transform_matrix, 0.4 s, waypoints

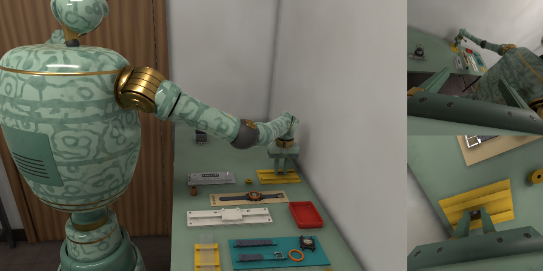R 475 -557 827, 0 0 -100, -42 91 0, 24. L 350 212 1220, -12 -95 -30, -92 -1 39, 110. Base. Camera -622 -736 1499, 82 38 -43, 43 -90 0
right matrix: -0.909 -0.417 0.004 0.475 -0.417 0.909 0.003 -0.557 -0.005 0.001 -1.000 0.827; gripper: 0.024
left matrix: 0.368 -0.922 -0.120 0.350 -0.326 -0.007 -0.945 0.212 0.871 0.387 -0.303 1.220; gripper: 0.110
base: 0.000 0.000 0.000

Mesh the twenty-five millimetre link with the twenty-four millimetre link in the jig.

right matrix: -0.783 -0.622 0.004 0.457 -0.622 0.783 0.005 -0.526 -0.006 0.002 -1.000 0.862; gripper: 0.021
left matrix: 0.367 -0.922 -0.120 0.350 -0.326 -0.007 -0.945 0.212 0.871 0.386 -0.303 1.220
